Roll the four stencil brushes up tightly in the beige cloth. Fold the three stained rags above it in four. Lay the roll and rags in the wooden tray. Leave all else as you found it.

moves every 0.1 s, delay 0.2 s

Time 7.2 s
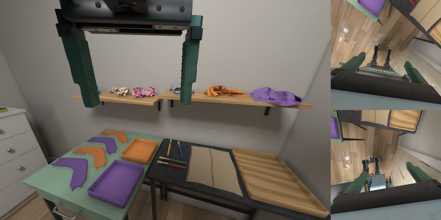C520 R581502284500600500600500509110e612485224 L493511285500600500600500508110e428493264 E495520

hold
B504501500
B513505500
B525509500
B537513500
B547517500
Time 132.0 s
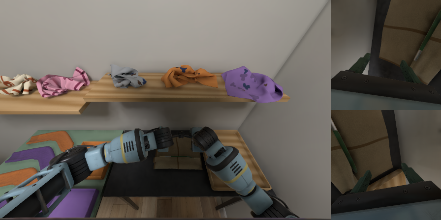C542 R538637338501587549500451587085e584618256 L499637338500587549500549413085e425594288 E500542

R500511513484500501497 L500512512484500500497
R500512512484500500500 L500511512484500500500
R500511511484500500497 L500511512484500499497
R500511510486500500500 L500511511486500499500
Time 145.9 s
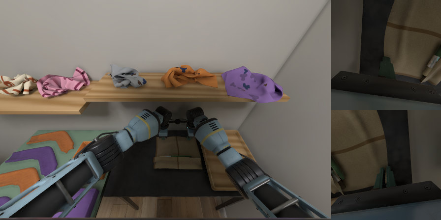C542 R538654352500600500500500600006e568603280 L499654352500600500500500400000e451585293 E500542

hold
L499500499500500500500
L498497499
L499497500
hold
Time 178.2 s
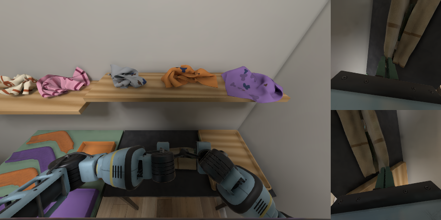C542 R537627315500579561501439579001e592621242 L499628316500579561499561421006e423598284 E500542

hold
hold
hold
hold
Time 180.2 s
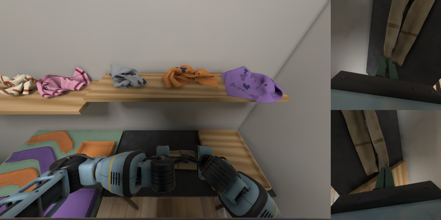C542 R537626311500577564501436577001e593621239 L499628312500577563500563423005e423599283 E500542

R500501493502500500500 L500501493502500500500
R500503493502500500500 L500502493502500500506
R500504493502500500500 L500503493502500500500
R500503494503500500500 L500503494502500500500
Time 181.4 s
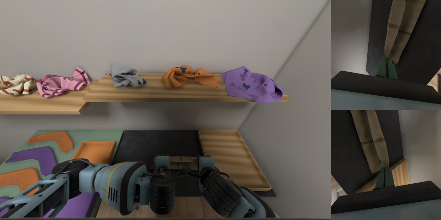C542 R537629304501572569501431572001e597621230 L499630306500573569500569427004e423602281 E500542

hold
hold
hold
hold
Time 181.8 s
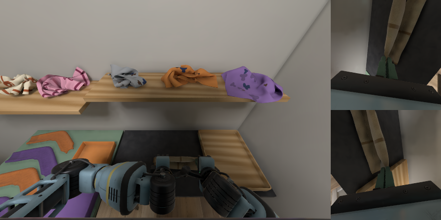C542 R537629304501572569501431572001e597621230 L499630306500573569500569427004e423602281 E500542

hold
hold
hold
hold
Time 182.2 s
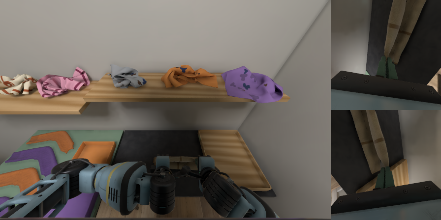C542 R537629304501572569501431572001e597622230 L499630306500573569500569427004e423602281 E500542

hold
hold
hold
hold
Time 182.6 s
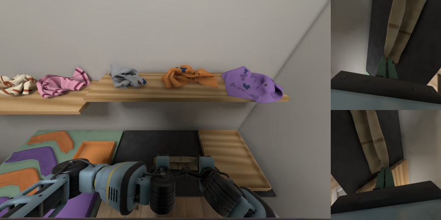C542 R537629304501572569501431572001e597622230 L499630306500573569500569427004e423602281 E500542

hold
hold
hold
hold
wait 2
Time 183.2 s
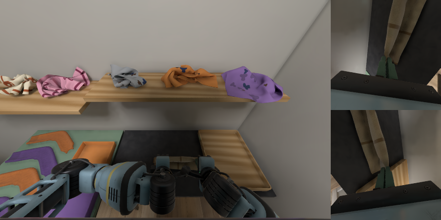C542 R537629304501572569501431572001e597622230 L499630306500573569500569427004e423602281 E500542

hold
hold
hold
hold
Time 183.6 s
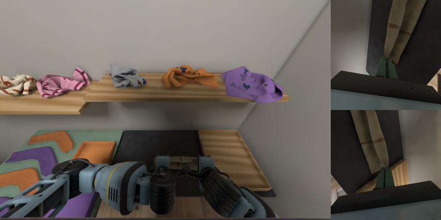C542 R537629304501572569501431572001e597622230 L499630306500573569500569427004e423602281 E500542

hold
hold
hold
hold
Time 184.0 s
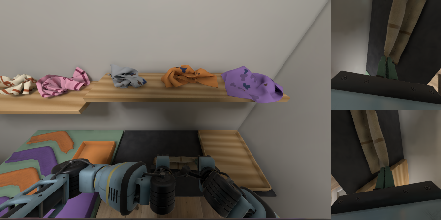C542 R537629304501572569501431572001e597622230 L499630306500573569500569427004e423602281 E500542

hold
hold
hold
R500502498 L500502498
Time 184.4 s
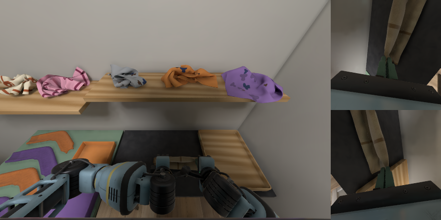C542 R537629304501572569501431572001e597622230 L499630306500573569500569427004e423602281 E500542

R500505496 L500505496501500500500
R500507493501500500500 L500507493
R500509491 L500508492
R500510490 L500509491501500500500
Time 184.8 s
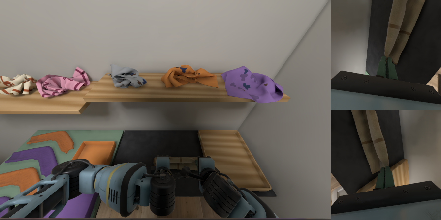C542 R537630303501572569501431572001e597621229 L499631305500572569500569428004e423603280 E500542

R500510491 L500509492
R500510491501500500500 L500509492
R500510492 L500510492e500502498
R500511492 L500511493
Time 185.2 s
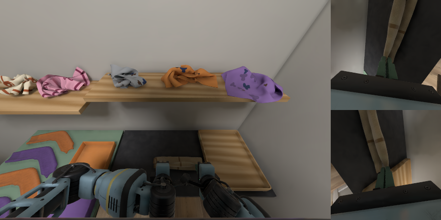C542 R537634300501572570501430572001e599621225 L499635301500571570500570429004e423605278 E500542

R500512494 L500511495
R500512494 L500511494
R500512494 L500511495
R500513494 L500512495
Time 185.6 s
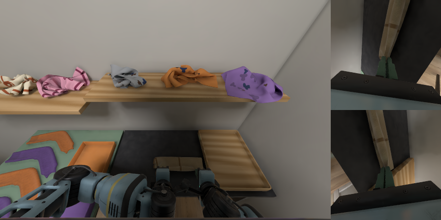C542 R537639296501571570501430571001e601620220 L499639298500572570500570428004e423606277 E500542

R500513495 L500512495
R501513496 L500512496
R500513497 L500512498
R500513498 L500513498
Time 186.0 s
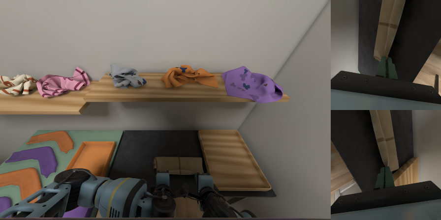C542 R537644294501571570501430571001e602620217 L499644296500572570500570428004e423608275 E500542

R500513499 L499512498
R500511499 L500510499
R500508499 L500507500
hold
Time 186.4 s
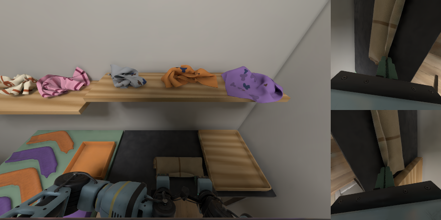C542 R537650293501571570501430571001e603619215 L499650295500572570500570428004e423610273 E500542

L500501499
hold
L500500500
hold
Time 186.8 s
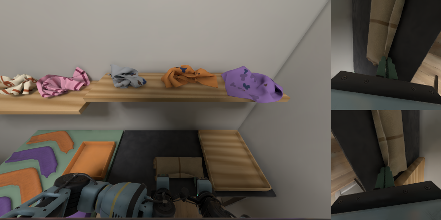C542 R537652293501571570501430571001e603619214 L499652295500572570500570428004e423610272 E500542

hold
hold
R500500499500500500524 L500499499501500500521
R500499499 L500498499
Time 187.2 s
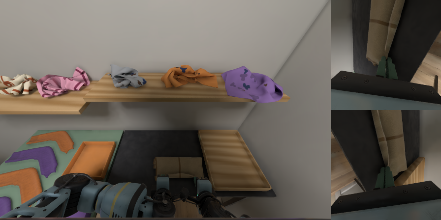C542 R537652293501571570501430571001e603619214 L499652295500572570500570428004e423610272 E500542

R500497498 L500497498
R500500493 L500499495
R500500492 L500499493
R500498494 L500497494
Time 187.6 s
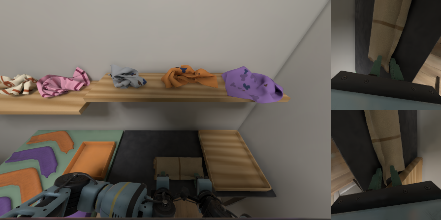C542 R537650293501570571501429570024e603619214 L499650295500570571500571430024e423610272 E500542

R500495497 L500494498
R500492500501500500500 L500492500
R500489502504500500500 L500489502504500500500e502496506
R499486503507500500500 L500485503508500500500
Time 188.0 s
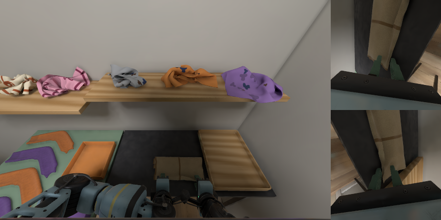C542 R537649291501571570501430571025e603619214 L499649293500571570500570429025e423610272 E500542

R499483504509500500500 L501483504509500500500
R500482505509500500500 L501482505509500500500
R500485504507500500500 L500486504507500500500
R500490503505500500500 L500490503505500500500
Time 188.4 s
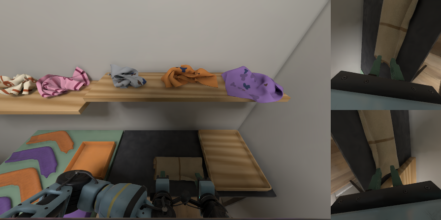C542 R537643292501564577501423564025e603619213 L499643294500564577500577436025e424609274 E500542

R500495501 L500494502
R500498500501500500500
hold
hold
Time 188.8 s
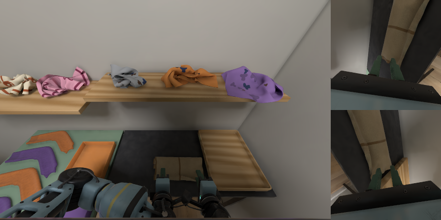C542 R537638294501558581501419558025e604619212 L499638296500558581500581442025e425608275 E500542

R498502501497500500496 L499502500497500500496
R496504502492500500500 L498504500492500500500
R493506503488500500496 L497506501488500500496
R490507504485500500496 L497508501485500500496
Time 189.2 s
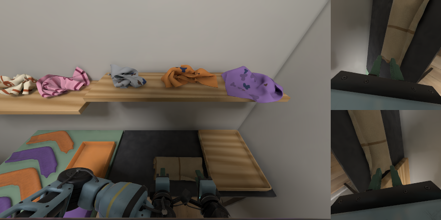C542 R536639294501561580501420561021e603619213 L499638296500561579500579439021e424608275 E500542

R489508503483500500500 L497508501483500500500
R490508503483500500496 L497508501483500500496e494496502
R490508502483500500500 L497508501483500500500e494495503
R491507502483500500496 L497507501483500500496
